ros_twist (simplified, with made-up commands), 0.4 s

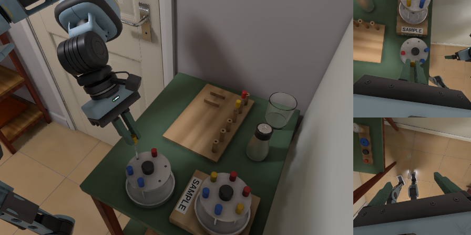R 359 -166 765, 0 0 -100, 0 -100 0, 110. L 420 148 1008, 38 -22 -90, -52 -85 -1, 11. Base. Camera 564 -221 1474, -8 68 -73, 99 10 -1

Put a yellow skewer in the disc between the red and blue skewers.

right_twist: {linear: {x: 0.000, y: 0.000, z: 0.000}, angular: {x: 0.00, y: 0.00, z: 0.00}}
right_gripper: {position: 0.110}
left_twist: {linear: {x: -0.001, y: -0.001, z: -0.107}, angular: {x: -0.02, y: -0.01, z: 0.00}}
left_gripper: {position: 0.000}
cmd_vel: {linear: {x: 0.000, y: 0.000}, angular: {z: 0.000}}
